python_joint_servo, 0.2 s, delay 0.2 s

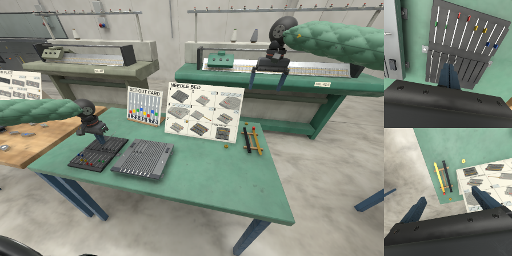R joints 108 41 -92 95 -76 98 -125, 802 -185 369, 0 0 -100, 0 100 0, 110. L joints -9 102 -7 115 93 -70 25, 579 617 85, 1 0 -100, -1 100 0, 1. Torso joints 666. Base. Head 12 37. Camera 146 20 589, 78 16 -60, 20 -98 0
right.servo_j([1.887, 0.718, -1.604, 1.663, -1.321, 1.718, -2.181])
right.gripper.move(0.110)
left.servo_j([-0.165, 1.775, -0.117, 2.001, 1.628, -1.218, 0.435])
left.gripper.move(0.001)
torso.move(0.666)
base.move(0.000, 0.000, 0.000)
head.move(0.202, 0.639)

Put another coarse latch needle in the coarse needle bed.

left.servo_j([-0.483, 1.886, 0.174, 2.150, 1.611, -1.123, 0.680])
left.gripper.move(0.000)
base.move(0.000, 0.000, 0.001)
